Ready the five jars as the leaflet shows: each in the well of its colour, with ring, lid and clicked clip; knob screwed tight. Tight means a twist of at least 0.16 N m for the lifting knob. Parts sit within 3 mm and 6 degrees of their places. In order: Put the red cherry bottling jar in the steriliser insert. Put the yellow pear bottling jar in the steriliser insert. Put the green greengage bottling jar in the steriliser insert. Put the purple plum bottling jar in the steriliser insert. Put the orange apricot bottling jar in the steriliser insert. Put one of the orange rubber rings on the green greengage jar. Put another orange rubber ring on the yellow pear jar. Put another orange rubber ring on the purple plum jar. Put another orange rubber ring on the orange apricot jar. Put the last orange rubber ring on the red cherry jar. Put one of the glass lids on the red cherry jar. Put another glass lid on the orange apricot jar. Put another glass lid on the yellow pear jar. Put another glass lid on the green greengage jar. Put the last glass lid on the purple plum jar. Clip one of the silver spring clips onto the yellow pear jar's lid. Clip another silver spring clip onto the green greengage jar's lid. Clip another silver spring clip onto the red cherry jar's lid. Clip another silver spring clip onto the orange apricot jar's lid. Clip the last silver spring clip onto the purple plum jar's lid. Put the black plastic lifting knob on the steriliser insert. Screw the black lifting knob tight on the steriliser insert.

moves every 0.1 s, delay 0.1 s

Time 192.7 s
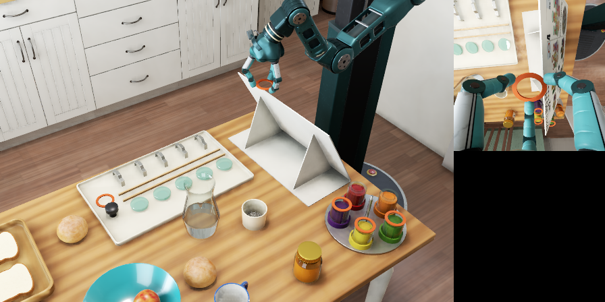C541 R529707573500600500600500500053t500466652i530517652m469518652e584698598

Rt500507499i492494498m508494498
Ri492495498m508494498
Rt500505498i494496498m506495498
Rt500503499i496497499m504496499
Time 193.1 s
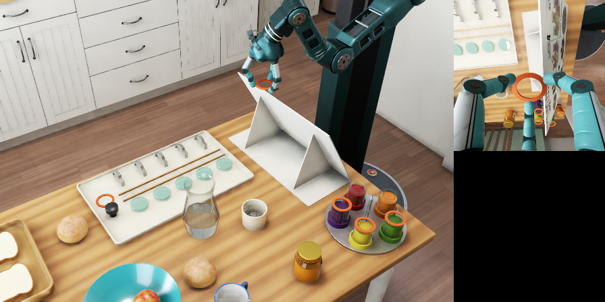C541 R529707573500600500600500500052t500466652i529517652m470517652e584698598

R501500499t500502499i498498499m503497499 B500500500
R507500492500498500500i498498500m502498500
R515500482500495500500i498498500
R524501471500491500500t500503499i496497499m503497499
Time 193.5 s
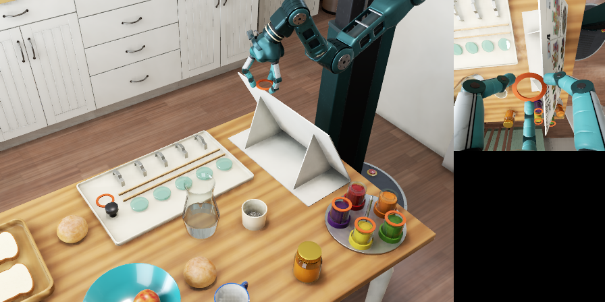C541 R530707572500600500600500501053t500466652i530517652m470518652e584698597

R531501463500489500500i496497499m504497499
R534501459500488500500i497497499m503497499
R535501458500488500500t500503500i497498499m503497499
R536501459500488500500m503497499
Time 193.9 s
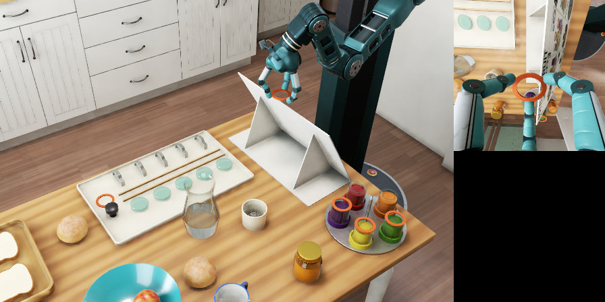C541 R541707560500600500599500514053t500466652i530517652m469518652e592700590

R537499461500488500500m503497499
R538498462500488499500t500502499i498498499m502497499
R539498463499489499500i499499499m502498499
R542500465499489500500t500501500i499499500m501499500
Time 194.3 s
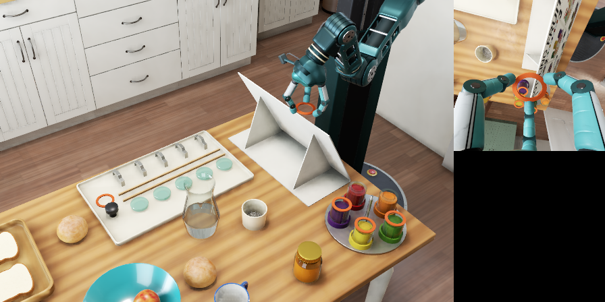C541 R558707541500600501594500533053t500466652i530517652m469518652e601700581

R544503468500489500500t500502500i498498500m502498500
R544512474500490500500t500505499i494496499m505496498
R543521480500491499500t500504499i495496499m505496498
R540530485499491499500t500503499i497497499m503497499
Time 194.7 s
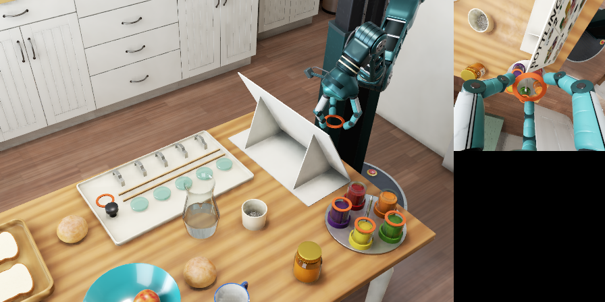C541 R575708529500600501589500546053t500466653i530517653m469518653e613701575

R537536488499491500500t500502499i499498499m502498499
R535540491500492500500t500501500i499499500m501499500
R535541491500492500500i500499500m501499500
R534541491500492499500t500503499i497497499m503498499
